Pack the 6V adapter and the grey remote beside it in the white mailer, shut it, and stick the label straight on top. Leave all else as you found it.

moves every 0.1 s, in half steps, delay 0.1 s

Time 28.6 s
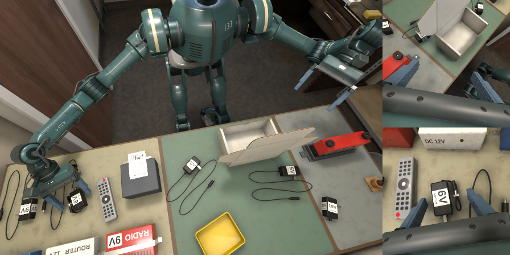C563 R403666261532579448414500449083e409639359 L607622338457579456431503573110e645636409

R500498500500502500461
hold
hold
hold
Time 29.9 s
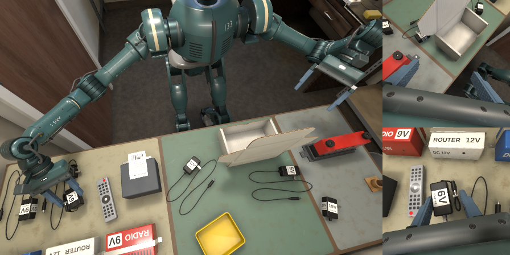C563 R405655262533579447416499447055e408636359 L607622338457579456431503573110e645636409

R581456533494476501500e489512516
R591460537494472501500e491510515
R593460537494472501500
R593460537494472501500
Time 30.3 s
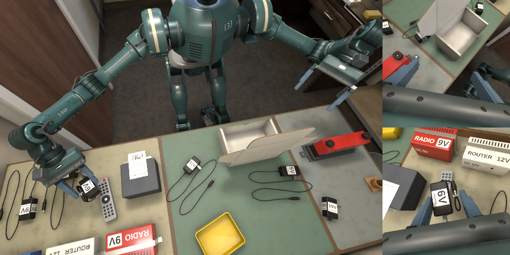C563 R424645269541577451427495432055e406638362 L607622338457579456431503573110e645636409

R591460537493472503500
R591460537493472503500
R593460537494472501500
R591460537494472501500
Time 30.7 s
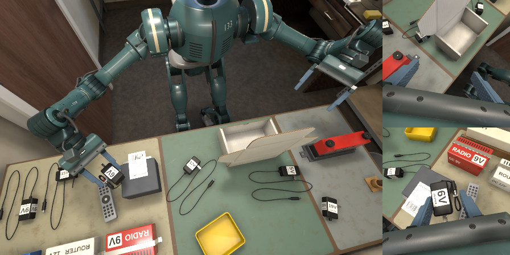C563 R444636277549576456443490419055e406639361 L607622338457579456431503573110e645636410

R591460537494472501500e528502471
R591460537494472501500
R591460537493472503500
R591460537493472503500
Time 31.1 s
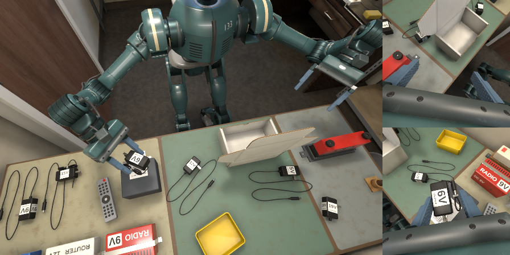C563 R462629284555575463459486410055e412639356 L607622338457579456431503573110e645636410

R591462537494472501500
R591466535494474501500
R593472535494476501500e534480470
R595480536494478501500e536480472
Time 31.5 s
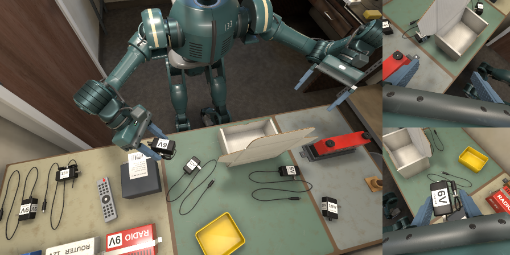C563 R485620293561574472481480404055e420636348 L607622338457579456431503573110e645636409

R596486532496480501500
R598496530496482501500
R599504528496484501500
R597510526498488502500
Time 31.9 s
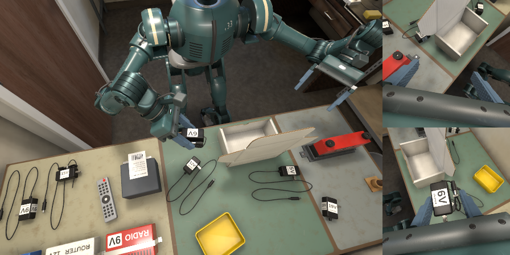C563 R507618300564574479496476403055e430633341 L607622338457579456431503573110e645636410

R597516526498490502500
R597520524498490500500
R597520524498490500500
R595520524498492502500e570506486
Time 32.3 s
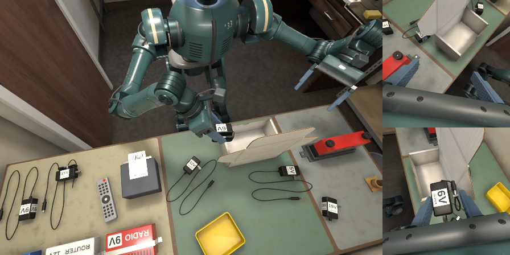C563 R529622305564575483504475403055e443634336 L607622338457579456431503573110e645636410

R595520524498492502500
R597522524498490500500
R595520524498490500500
R595520524498492502500
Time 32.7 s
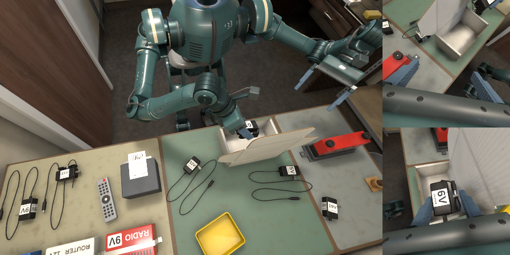C563 R550627310565575487512473404055e459634334 L607622338457579456431503573110e645636410

R595520524498492502500
R582518519498492500500
R562514515500494500500
R535508508
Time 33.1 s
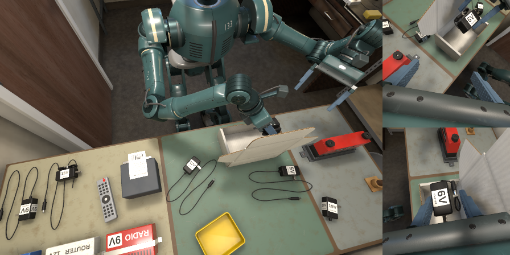C563 R570631315564576490518472405055e474633334 L607622338457579456431503573110e645636410

hold
hold
hold
R499524492500498500500
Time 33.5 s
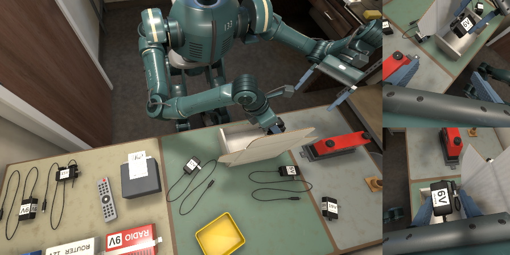C563 R573632315564576490518473406055e477632335 L607622338457579456431503573110e645636410

R501552482e495534507
R502570478e494544509
R504574480
R503574486
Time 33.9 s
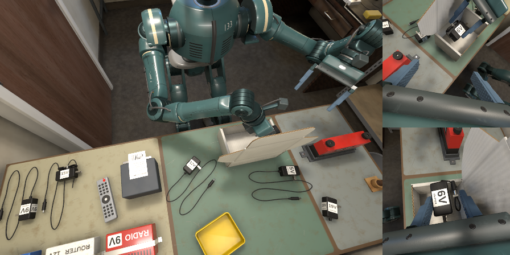C563 R573644312564576491519473406055e476638336 L607622338457579456431503573110e645636410

R502568490
R501558494
R499546496
R498536498
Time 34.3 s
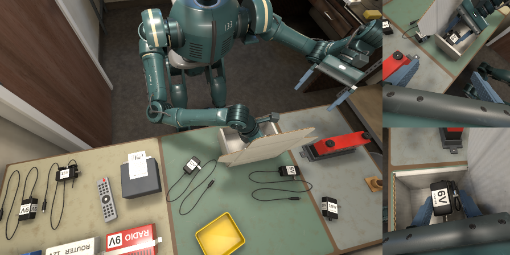C563 R573658310564576491519473406055e474646338 L607622338457579456431503573110e645636409

R500530498500500500510
R500518500500500498508
R500506502
hold
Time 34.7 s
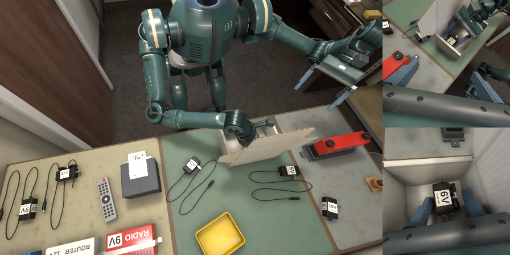C563 R573664310565576491519472406063e473649339 L607622338457579456431503573110e645636409

hold
hold
R500476502
R499450504
R499424508
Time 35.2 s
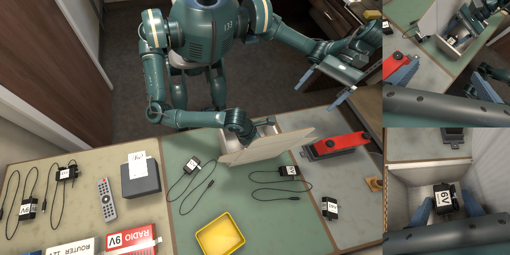C563 R573660310565575491519472406063e473648339 L607622338457579456431503573110e645636409

R496410511500500502507e517456487
R490404521
R477408526502502500500
R445430510502508500500
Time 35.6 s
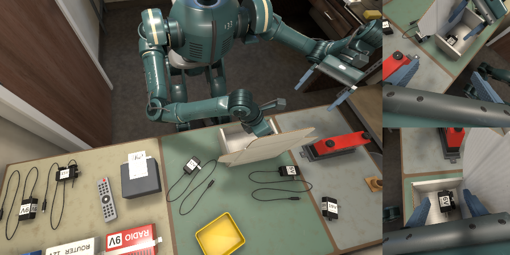C563 R572643313564576491519472406070e475639336 L607622338457579456431503573110e645636409

R414456490504514501500
R400472478504516501500
R399476473504516501500
R399478471506516503500e436498503
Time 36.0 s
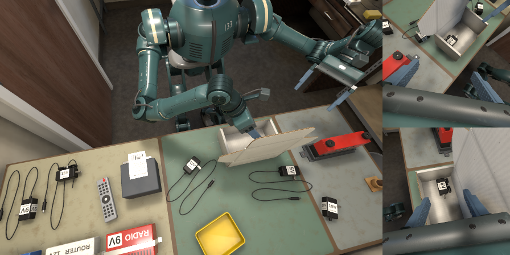C563 R553630312563576486509475404070e464635334 L607622338457579456431503573110e645636409

R399478471506516503500
R399478471504516501500
R397476473504516501500
R399476473506516503500
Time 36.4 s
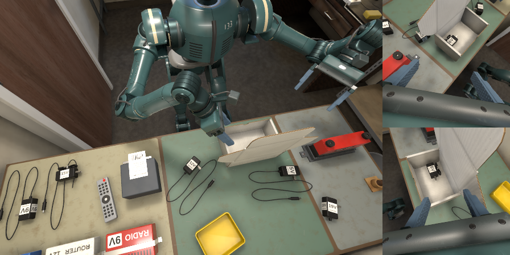C563 R530625305561577481497478403070e449634335 L607622338457579456431503573110e645636410

R399476471506516503500
R399478471504516501500
R399480473504518501500e433476524
R398484471506520503500e434474527
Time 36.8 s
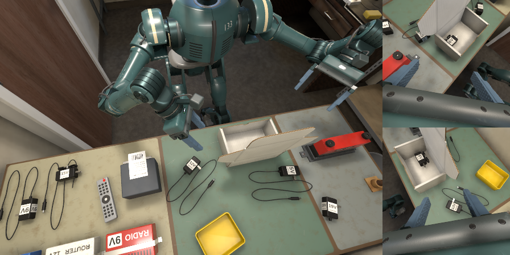C563 R508620300557578476485482403070e435632339 L607622338457579456431503573110e645636410

R396490469506522503500
R399500465506524501500
R399512463508528501500
R401524462510532502500
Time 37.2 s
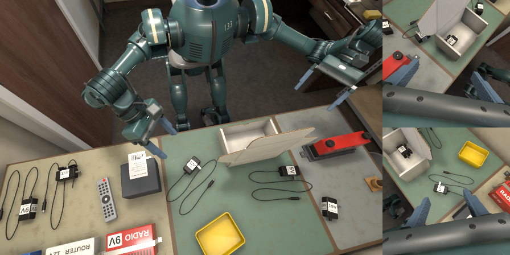C563 R485618293551580470468486406070e421628345 L607622338457579456431503573110e645636409

R406532460510534502500
R411540461510536502500
R415546462508536501500
R419548463508534501500
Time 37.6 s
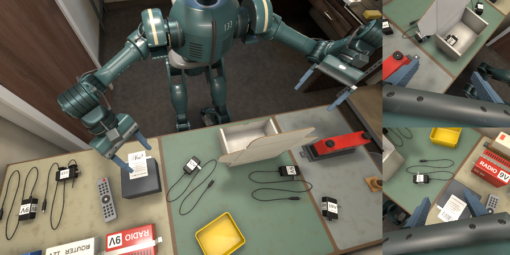C563 R464626284542583464444492417070e412628352 L607622338457579456431503573110e645636409

R419548463510536502500
R419548463510536502500
R417548463510536502500
R419548463510536502500
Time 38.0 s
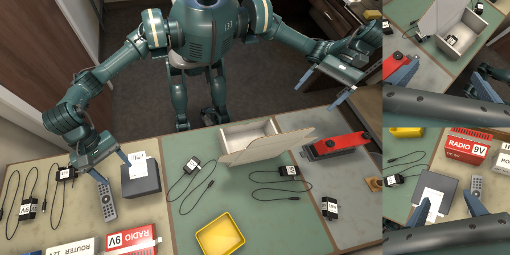C563 R445637276531587460424497435070e408630357 L607622338457579456431503573110e645636409

R421546463508534501500
R428540469508532501500
R442534475506526501500
R468518486504514503500
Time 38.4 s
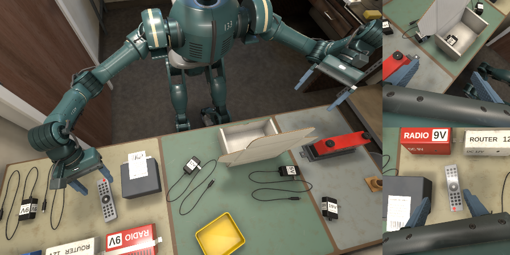C563 R429646269520589460410500456070e407630357 L607622338457579456431503573110e645636409

R491506496
hold
hold
hold
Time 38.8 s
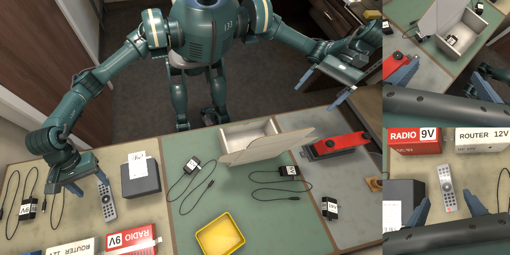C563 R426648268518590460409500459070e408630357 L607622338457579456431503573110e645636409

hold
R503522494
R506544487
R507554483
R507552485
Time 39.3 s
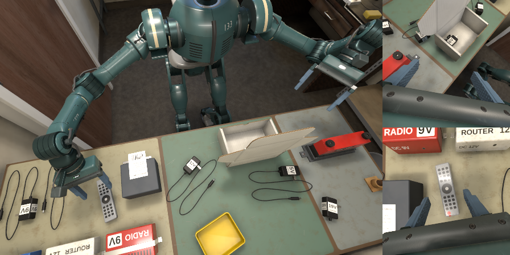C563 R427653266517590460409500459070e408632357 L607622338457579456431503573110e645636409

R506548487
R506542489
R506538489
R504534489
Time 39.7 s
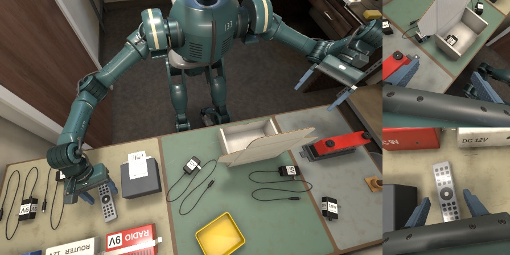C563 R428663263517590460409500459070e410635356 L607622338457579456431503573110e645636409

R503522494
hold
hold
R500498500500500498462
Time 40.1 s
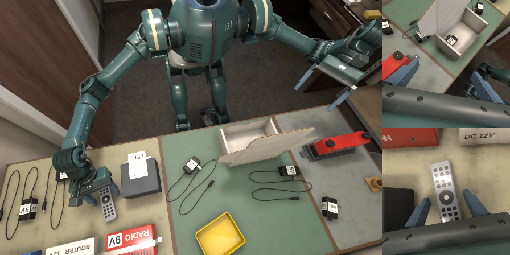C563 R429668262517590460409500459070e411637356 L607622338457579456431503573110e645636409

hold
hold
R500500500
hold
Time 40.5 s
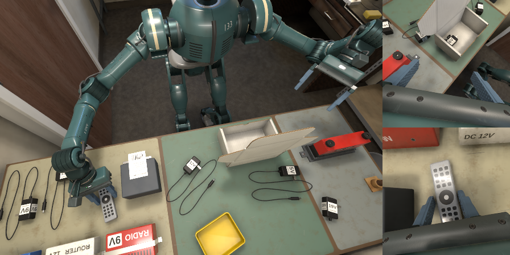C563 R429668262518590460409500459044e411637356 L607622338457579456431503573110e645636409

hold
hold
hold
R500474500 L498498479500510500460e495490483
R500446500 L494498456502520500460e490476464
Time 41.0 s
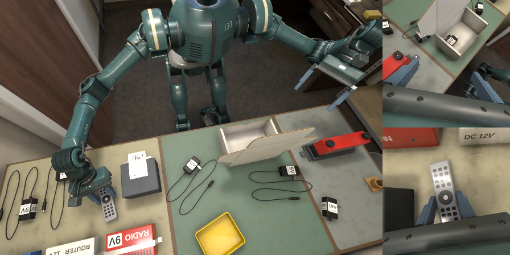C563 R429668262518590460409500459041e411637356 L607622338457579456431503573110e645636409

R503428505500494502500 L493498440502526498460e485464450
R510420512500486502500 L490498431502528498500e479458445
R517414519500476500500 L491496429502530500500e471458438
R524416527500468500500 L493496428502530500460e462456432
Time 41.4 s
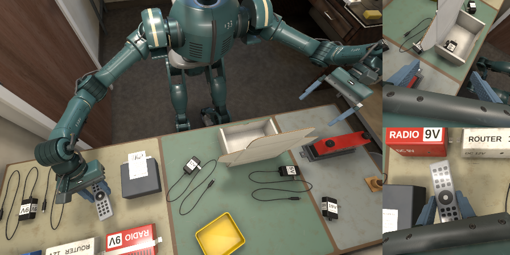C563 R430651264520590462412500453041e411631354 L605621324448580468449501586103e641628399

R527416529500464500500 L491496427502530498460e454446431
R529418532502464500500 L493496430502530498460
R538424535502464500500 L493496438500526498460
R550434538502464500500 L495500450500522498460
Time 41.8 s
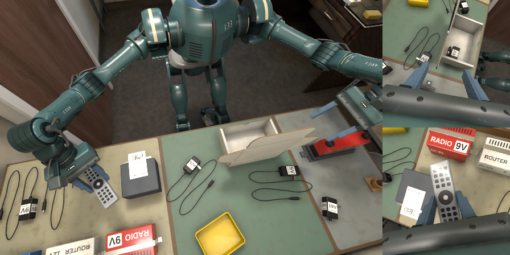C563 R437633271530590469428500431041e413624351 L603620309443580483470499595067e631617383

R565446542502464500500e508470491 L497500471500512498460
R579462545502466500500e498468498 L500500490500502500464
R589480545502472498500e498474502 Le502500502
R596500542504476499500e505486497
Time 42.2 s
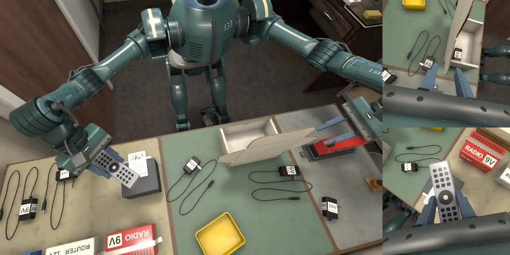C563 R452622280536591479449500414041e415618349 L603620303442580488477499597031e622610376

R598510540505480497500e512500490 L500500500
R598512540505480497500
R598514540504480499500
R598514540504480499500
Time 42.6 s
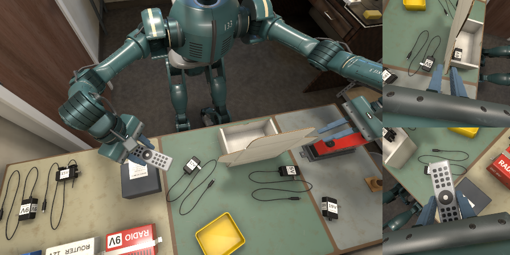C563 R471624288540591487461503408041e417617347 L603620303442580487477499597017e622610376

R598512540504480499500
R594512540502480498500
R596512540502480498500
R596510540504482499500
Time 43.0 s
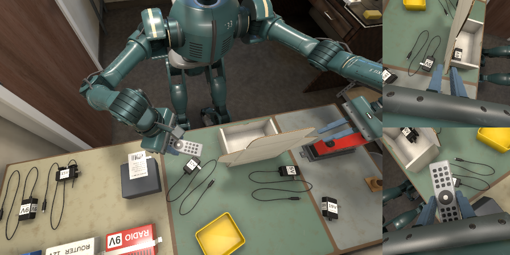C563 R496627298542591496478506403041e426619342 L603620303442580487477499597017e622610376

R596510540504482499500
R596512540505480497500
R596512540503480496500
R594512540502480498500
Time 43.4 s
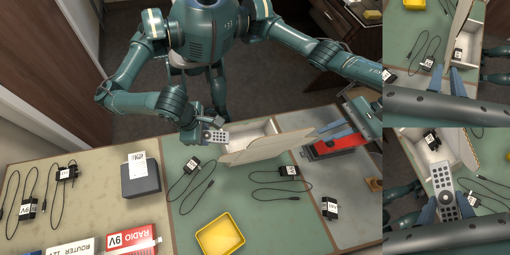C563 R518630306543590506493510401041e438620336 L603620303442580487477499597017e622610376

R594510540504480499500
R594510540504482499500
R596512540502482498500
R594510540502480498500
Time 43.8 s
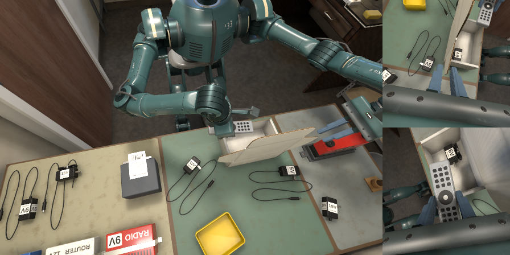C563 R539632315542590515508513401041e454620333 L603620303442580487477499597017e622610376

R581508535502482498500
R562508526502488498500
R534504514
R511500504500498500500
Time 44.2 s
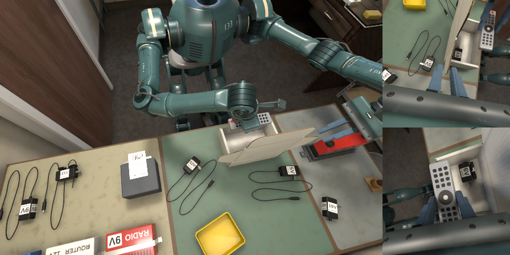C563 R555634322540589521519514403041e470619332 L603620303442580487477499597017e622610376

R500500500
hold
hold
hold
R502524490502500500500
